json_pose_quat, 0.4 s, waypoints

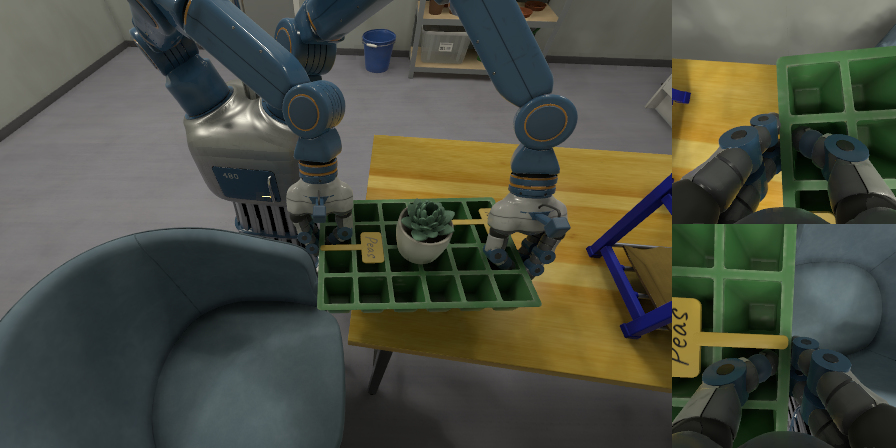R 465 288 855, 37 6 -93, 15 -99 0, 1, tips 0 -15 114, 15 10 120, -16 7 119. L 467 614 855, 51 12 -85, 15 -99 -4, 2, tips 0 17 115, 14 -9 119, -16 -5 117. Camera 768 371 1292, -61 -12 -78, -15 99 -3
{"right": {"position": [0.465, 0.288, 0.855], "rotation": [0.014, -0.979, -0.076, -0.191], "gripper": 0.001, "thumb": [0.000, -0.015, 0.114], "index": [0.015, 0.010, 0.120], "middle": [-0.016, 0.007, 0.119]}, "left": {"position": [0.467, 0.614, 0.855], "rotation": [0.041, -0.960, -0.068, -0.268], "gripper": 0.002, "thumb": [0.000, 0.017, 0.115], "index": [0.014, -0.009, 0.119], "middle": [-0.016, -0.005, 0.117]}}

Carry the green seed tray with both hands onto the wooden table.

{"right": {"position": [0.416, 0.370, 0.846], "rotation": [0.018, -0.978, -0.085, -0.192], "gripper": 0.000, "thumb": [0.000, 0.003, 0.101], "index": [0.015, -0.010, 0.106], "middle": [-0.015, -0.010, 0.107]}, "left": {"position": [0.412, 0.696, 0.845], "rotation": [0.058, -0.959, -0.073, -0.267], "gripper": 0.000, "thumb": [0.000, 0.000, 0.102], "index": [0.016, 0.012, 0.104], "middle": [-0.014, 0.007, 0.109]}}
